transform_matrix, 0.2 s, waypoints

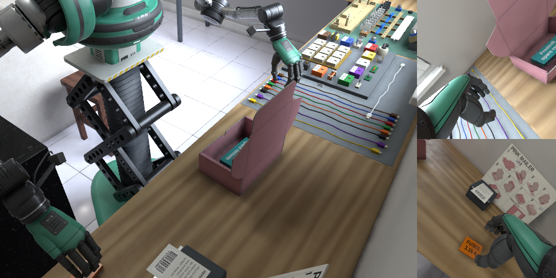R 406 -524 854, 0 0 -100, 99 15 0, 65, tips 15 7 124, 21 87 126, 4 87 125, -13 88 122, -27 90 109. L 462 281 903, 0 -1 -100, -97 25 0, 39, tips 15 -20 124, 21 -74 125, 4 -74 125, -13 -75 121, -28 -77 110. Base. Camera 846 -684 1535, -43 61 -67, 81 59 2
right matrix: -0.155 0.988 0.001 0.406 0.988 0.155 0.003 -0.524 0.002 0.002 -1.000 0.854; gripper: 0.065; thumb: 0.015 0.007 0.124; index: 0.021 0.087 0.126; middle: 0.004 0.087 0.125; ring: -0.013 0.088 0.122; little: -0.027 0.090 0.109
left matrix: -0.253 -0.968 -0.003 0.462 -0.968 0.253 -0.006 0.281 0.007 0.001 -1.000 0.903; gripper: 0.039; thumb: 0.015 -0.020 0.124; index: 0.021 -0.074 0.125; middle: 0.004 -0.074 0.125; ring: -0.013 -0.075 0.121; little: -0.028 -0.077 0.110
base: 0.000 0.000 0.000

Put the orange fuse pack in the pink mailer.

right matrix: -0.146 0.989 0.001 0.402 0.989 0.146 0.003 -0.529 0.003 0.002 -1.000 0.824; gripper: 0.067; thumb: 0.015 0.006 0.124; middle: 0.004 0.088 0.125
left gripper: 0.040; middle: 0.004 -0.075 0.125; ring: -0.013 -0.076 0.121
